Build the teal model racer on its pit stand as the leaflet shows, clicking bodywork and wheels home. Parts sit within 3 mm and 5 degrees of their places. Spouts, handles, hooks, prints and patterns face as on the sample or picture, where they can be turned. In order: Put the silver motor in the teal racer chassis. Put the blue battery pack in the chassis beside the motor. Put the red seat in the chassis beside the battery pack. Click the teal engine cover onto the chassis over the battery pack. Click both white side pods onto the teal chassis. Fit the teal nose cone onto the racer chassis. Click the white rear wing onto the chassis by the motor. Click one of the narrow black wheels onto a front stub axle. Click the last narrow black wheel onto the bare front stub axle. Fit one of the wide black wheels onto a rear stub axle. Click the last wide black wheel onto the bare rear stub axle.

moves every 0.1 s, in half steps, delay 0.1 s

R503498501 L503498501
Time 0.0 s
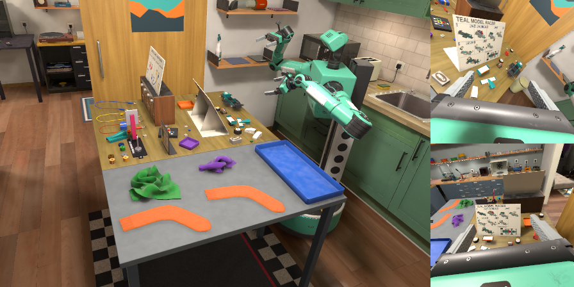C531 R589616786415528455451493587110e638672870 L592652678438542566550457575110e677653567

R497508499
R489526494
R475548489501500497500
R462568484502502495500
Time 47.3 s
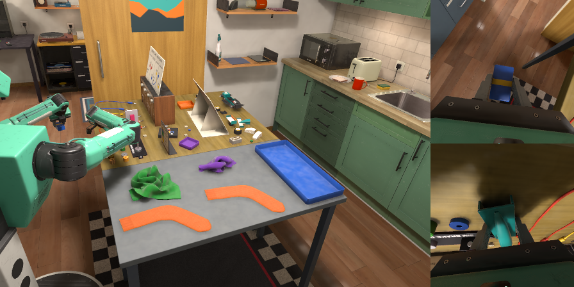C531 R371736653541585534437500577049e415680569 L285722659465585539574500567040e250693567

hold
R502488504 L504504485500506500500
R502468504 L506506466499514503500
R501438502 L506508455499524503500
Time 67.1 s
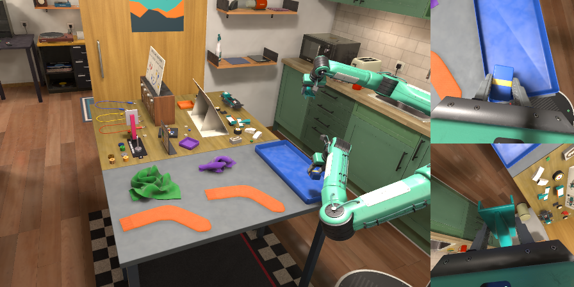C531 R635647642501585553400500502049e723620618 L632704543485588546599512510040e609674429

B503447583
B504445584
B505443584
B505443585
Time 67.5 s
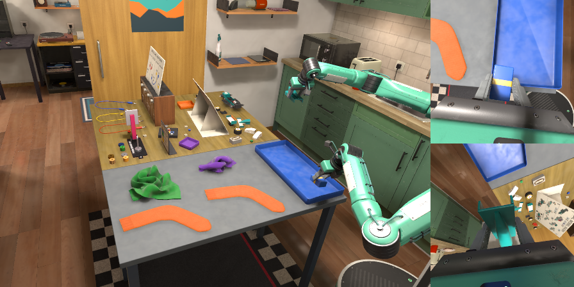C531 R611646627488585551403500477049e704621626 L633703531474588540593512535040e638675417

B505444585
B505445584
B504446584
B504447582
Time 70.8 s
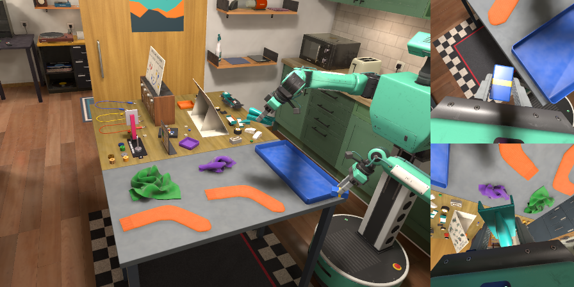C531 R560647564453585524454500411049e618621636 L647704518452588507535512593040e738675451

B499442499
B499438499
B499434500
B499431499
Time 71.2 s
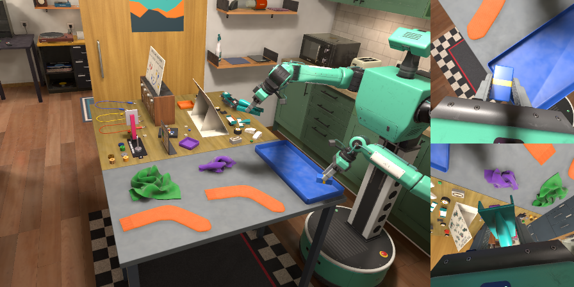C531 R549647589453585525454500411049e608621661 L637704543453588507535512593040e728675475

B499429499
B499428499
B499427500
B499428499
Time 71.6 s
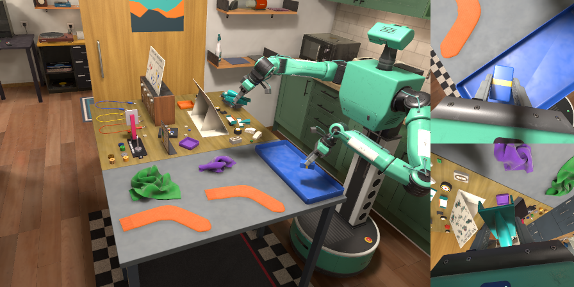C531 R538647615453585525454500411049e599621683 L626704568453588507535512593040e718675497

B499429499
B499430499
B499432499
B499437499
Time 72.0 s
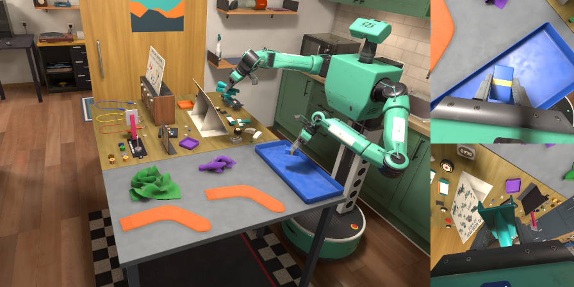C531 R525647647453585525453500412049e584621718 L612704600453588507535512593040e703675532

B499441500
B499445500
B499451499
B499457499
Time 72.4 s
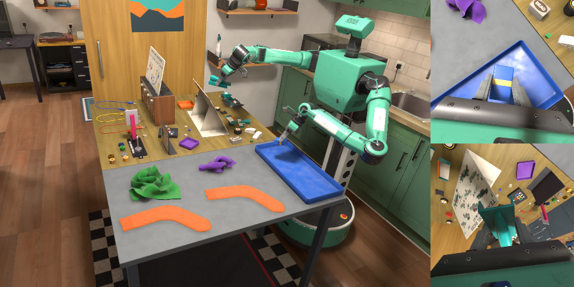C531 R516647667454585525453500412049e577621735 L604704620453588507535512593040e696675549

B499463500
B500469500
B500476500
B500484500
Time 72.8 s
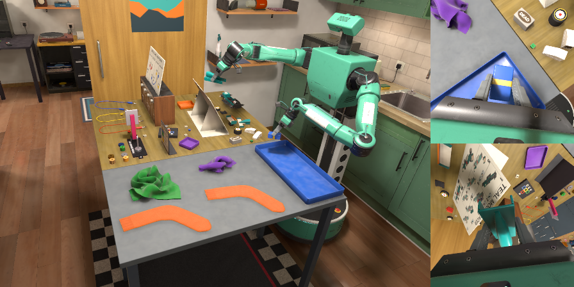C531 R510647681454585525453500412049e571621751 L598704634453588507535512593040e689675565

B500492500
B500496497
B502495489
B504489479
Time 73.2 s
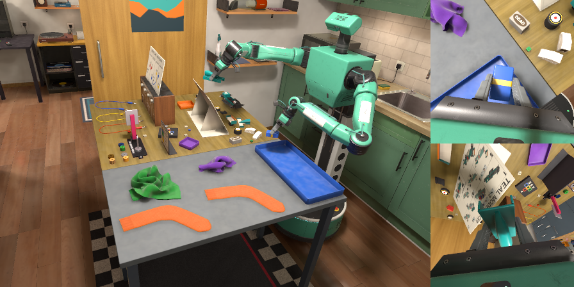C531 R509647686454585526452500412049e569621758 L595704638453588508537512592040e685675570

B507482467
B509476456
B511471447
B512467439
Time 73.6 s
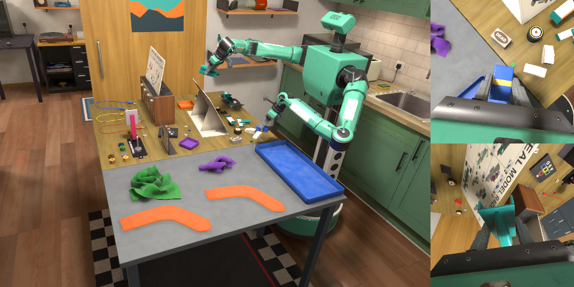C531 R499647720458585531441500419049e568621783 L579704661454588514548512587040e659675582

B512463433
B513461427
B514458423
B514457421
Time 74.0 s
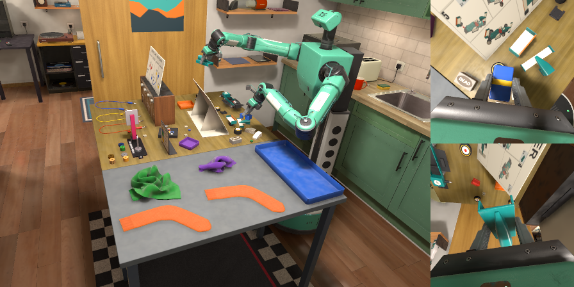C531 R493647778465585540425500433049e574621825 L559704704458588523565512575040e620675609

B514457421
B514458423
B513461427
B512463432
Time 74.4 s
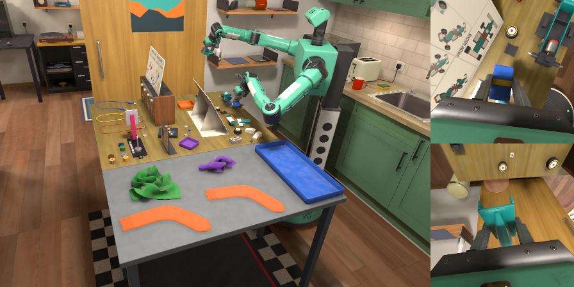C531 R501647841475585546412500452049e590621867 L547704754464588532581512558040e586675646

B511467439
B510472448
B509477456
B507483467
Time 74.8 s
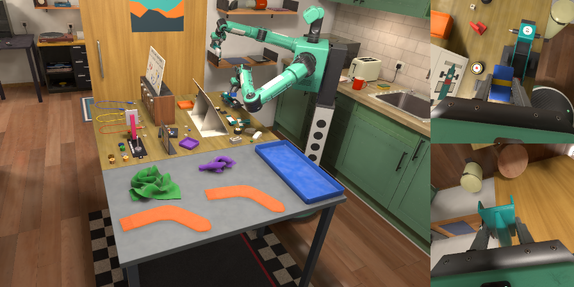C531 R514647880482585549406500466049e604621890 L547704786469588537588512545040e570675671

B504489478
B502495490
hold
hold
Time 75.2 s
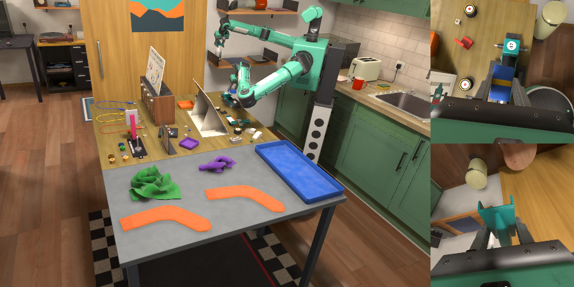C531 R520647893485585550404500471049e612621901 L548704798471588538591512540040e563675685

hold
hold
hold
hold
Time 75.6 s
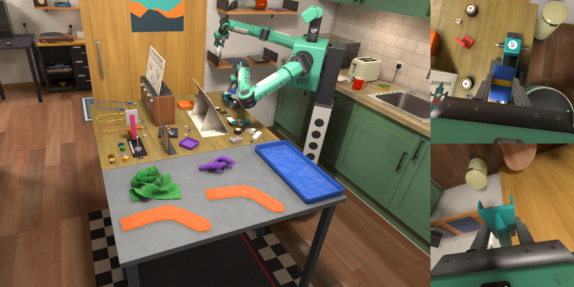C531 R519647892485585551404500471049e612621901 L547704797472588539591512540040e563675685

hold
hold
L505516502
L510536507
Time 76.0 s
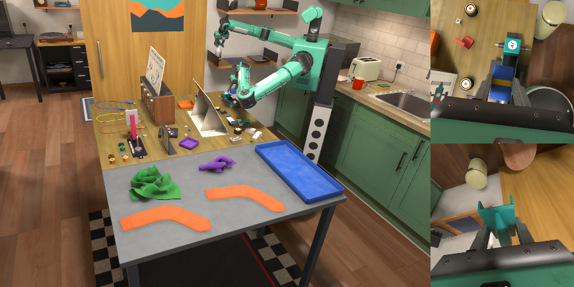C531 R519647892485585551404500471049e612621901 L547704797471588539591512540040e563675685

L511544506498502501500
L509540505
L505524502
hold
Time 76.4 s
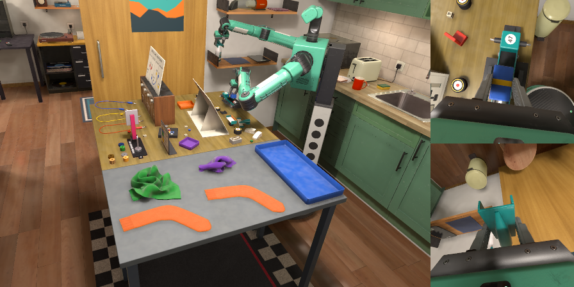C531 R519647892485585550404500471049e612621901 L549714799472588538591512539040e565679686

hold
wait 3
L504494498
L505492497
hold
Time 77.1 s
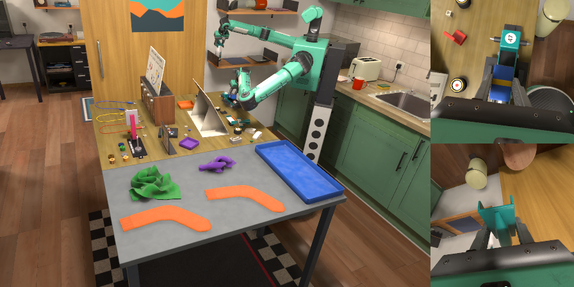C531 R519647892485585550404500471049e612621901 L549714799472588538591512539040e566679685

hold
L504496498
hold
L503498501
L505504506
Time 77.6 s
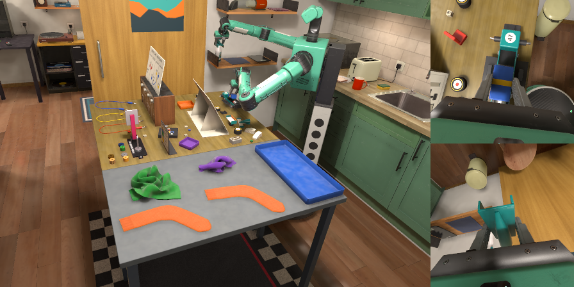C531 R519647892485585550404500471049e612621901 L549714798472588538591512540040e566679685

L505512511501502502500
L503516507
L503516503
L503514501
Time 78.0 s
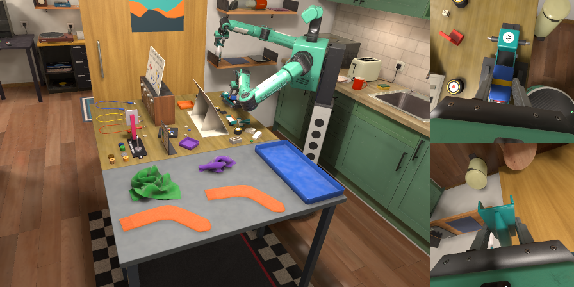C531 R519647892485585550404500471049e612621901 L550718800472588538591513539040e566681686

L502510499
L503504503
L504500505
L504504505505500497500
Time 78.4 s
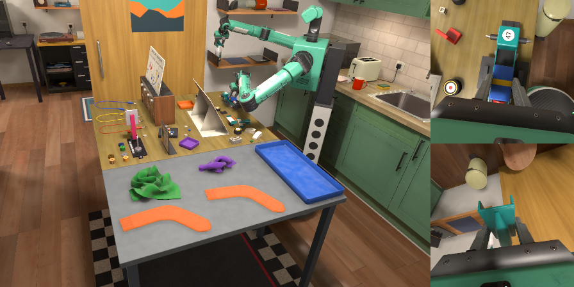C531 R519647892485585551404500471049e612621901 L550720800472588539591513539040e567682687

L503508501510500493500
L502510495515500489500
L498512492517500488500
L499510494512500492500
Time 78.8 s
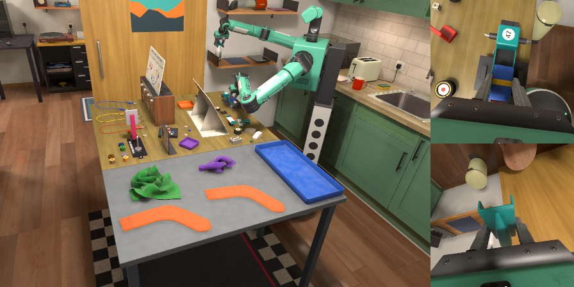C531 R519647892485585550404500471049e612621901 L549722800478586547592502539040e570682681

L501506497
L503502501
hold
hold
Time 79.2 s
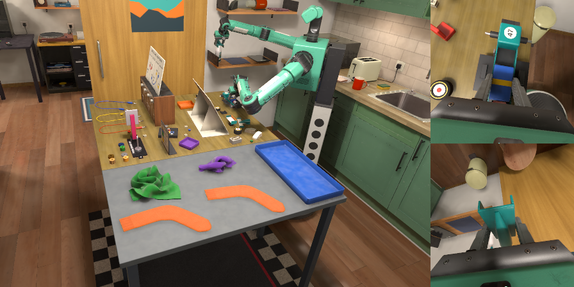C531 R519647892485585551404500471049e612621901 L549723800478584549592501540040e571683680

hold
L502496499500500500500
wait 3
L503498501500500500510
L503498501500500500508
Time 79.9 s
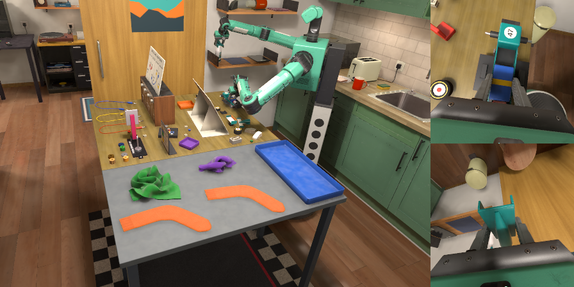C531 R519647892485585551404500471049e612621901 L549723800479584549592500540050e571683680

hold
hold
L504494498
L506476493
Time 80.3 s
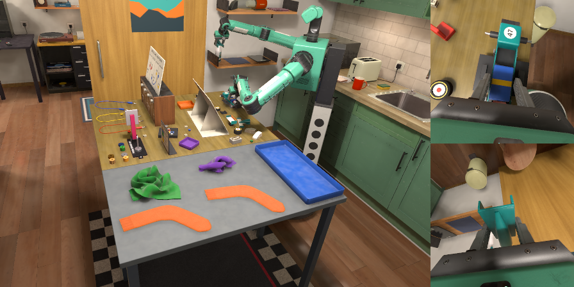C531 R519647892485585550404500471049e612621901 L549723800479585549592500540048e571683680

L504456489
L497446488501494502500
L483452492501486502500
L463468497502474504500
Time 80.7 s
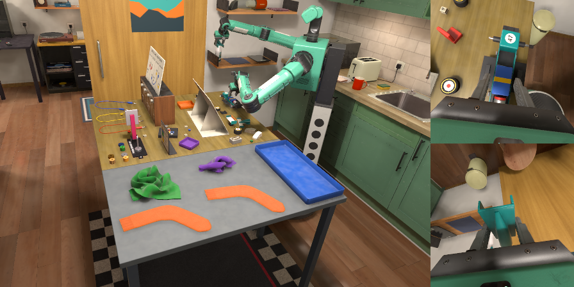C531 R519647892485585551404500471049e612621901 L549715797477584549591501542048e569679678

L447482505502466504500
L440496508502462504500
L441500510503462505500
L442502507503460505500
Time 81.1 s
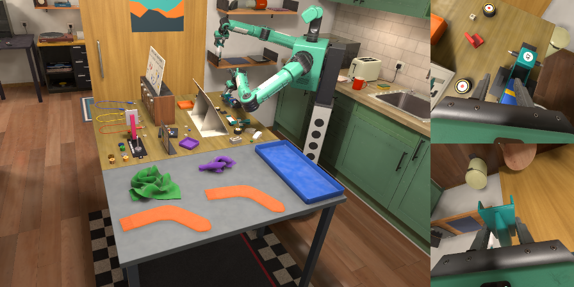C531 R519647892485585550404500471049e612621901 L535712799461583541575502566048e567681684

L442504507504460505480
L442504507504462505500
L443504506503462505500e496522548
L444502508503462505500
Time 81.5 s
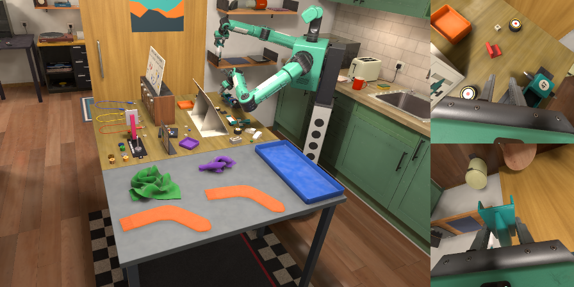C531 R519647892485585551404500471049e612621901 L524713800450581532556501583028e566684691

L444504508503462505500
L443504506503462505500
L445508505503460505500
L447516505503462505500
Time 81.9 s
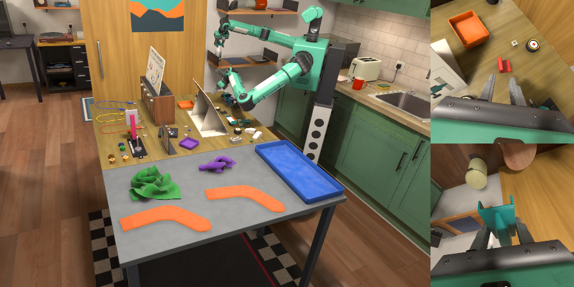C531 R519647892485585550404500471049e612621901 L509715802440578515526501597028e564688704

L453522502503466505500
L465528501502474504500
L478528499501482502500
L491516500
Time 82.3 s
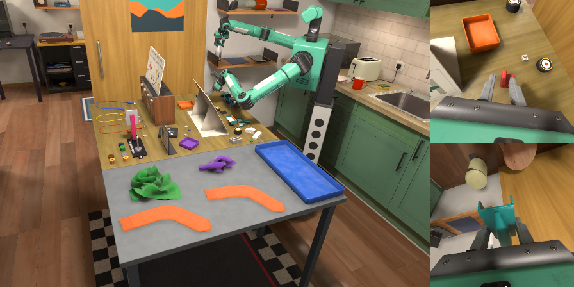C531 R519647893485585550404500471049e612621901 L501720803436577504507500600028e564689711

hold
L502498499
hold
L500500500
L500504504
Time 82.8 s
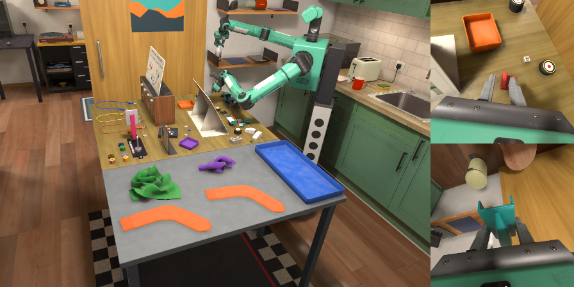C531 R519647893485585550404500471049e612621901 L500722803436577503505500600028e565690712

L497508508501498502500
L495514509
L493518508
L493516503
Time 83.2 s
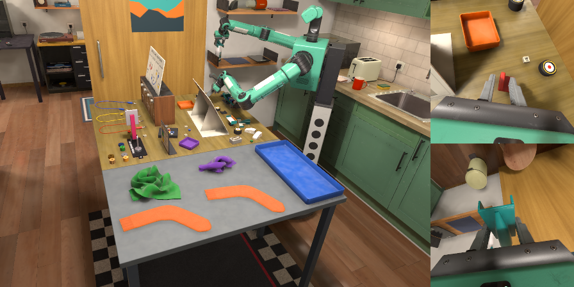C531 R519647893485585550404500471049e612621901 L499725804436576503504500600028e565691715

L494514501
L497510499
L499504498
L499500498
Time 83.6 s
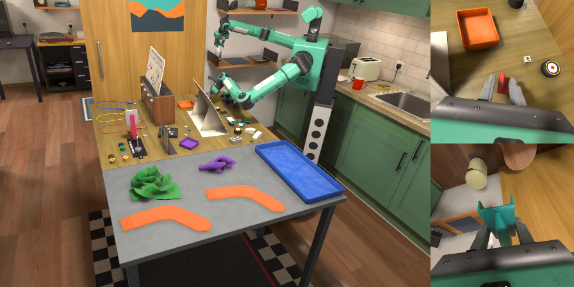C531 R519647893485585550404500471049e612621901 L498728805436576503504500600028e565691715

hold
L502498499
L503498501498500501479
hold
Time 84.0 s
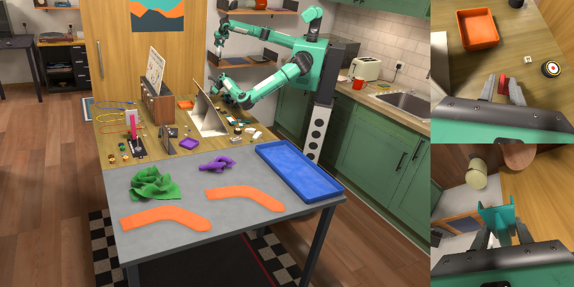C531 R519647893485585550404500471049e612621901 L497728804436576503504500600026e565691715

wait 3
L502498499500500500497
hold
hold
L504478498
L508458498
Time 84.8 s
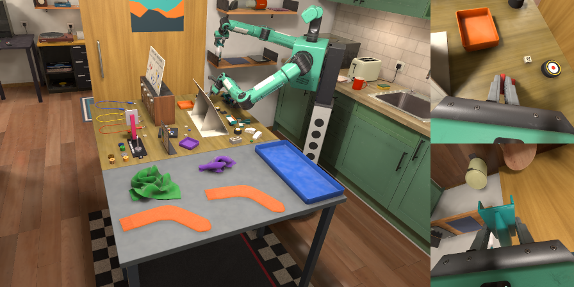C531 R519647893485585550404500471049e612621901 L498728805436576502504501600009e565691716

L524444500502496499500
L544442500501490497500
L571448501500484496500
L591456502502480495500
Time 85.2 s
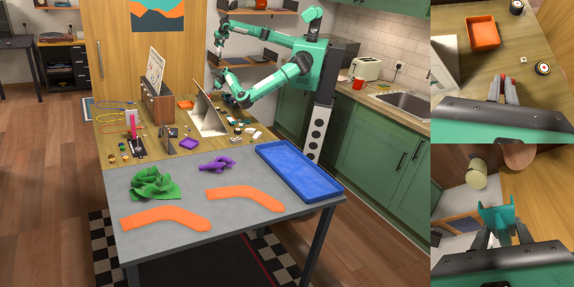C531 R519647892485585550404500471049e612621901 L506715804437577499498500600009e564690716

L603464503501474493500
L602468502501470493500e518526544
L581474500501474493500
L558482502502482495500
